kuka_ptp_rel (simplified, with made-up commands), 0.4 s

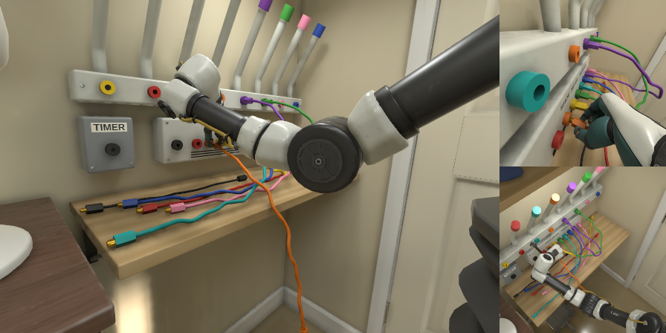R joints 52 11 65 -40 -93 109, 626 -464 902, 46 -25 -85, -40 -91 5, 1, tips 18 39 124, 15 64 126, 7 45 63, -10 43 56, -22 42 51. Torso joints 255. Base. Camera 258 113 979, 40 -90 -20, -91 -41 3

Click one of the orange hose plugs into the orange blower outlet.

PTP_REL {A1 0.52, A2 0.16, A3 -1.04, A4 0.13, A5 0.48, A6 0.20}
GRIP(0.0)
SET_thumb({thumb_x 0.2, thumb_y 2.4, thumb_z -2.0})
SET_index({index_x 0.1, index_y -1.3, index_z -1.2})
SET_middle({middle_x 0.0, middle_y 1.0, middle_z -0.2})
